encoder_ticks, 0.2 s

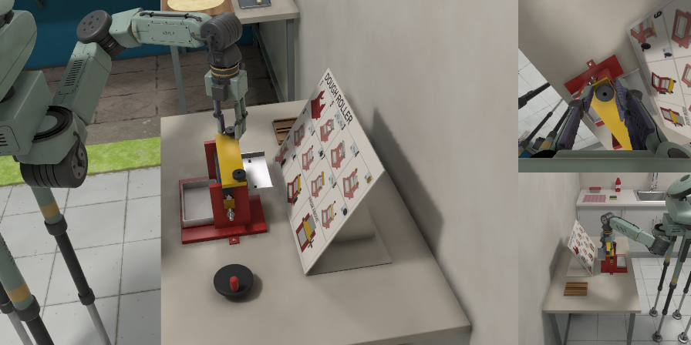R joints -81 113 71 112 -119 -98 78, 610 134 175, -1 0 -100, 91 -42 -1, 38. Torso joints 606. Base. Camera 660 -957 889, 1 79 -62, 100 -5 -5
1122,3329,2854,3319,697,931,2940,38,606,0,0,2048

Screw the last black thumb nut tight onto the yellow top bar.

1116,3340,2859,3319,689,942,2588,38,606,0,0,2048
